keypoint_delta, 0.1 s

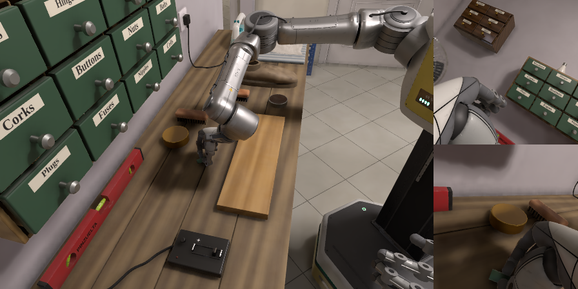R -81 648 666, -28 95 -14, -44 0 90, 0, tips 18 39 122, 19 62 123, 7 47 73, -11 44 65. L 254 412 219, -60 18 78, 78 37 51, 104, tips 9 10 133, 25 -112 135, 7 -113 135, -11 -113 131. Camera 661, -4 66 75, 100 6 0

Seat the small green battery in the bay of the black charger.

R501488501498499498497498497t500503499i500498499m500501498r500500499 L500500500500500500500499500
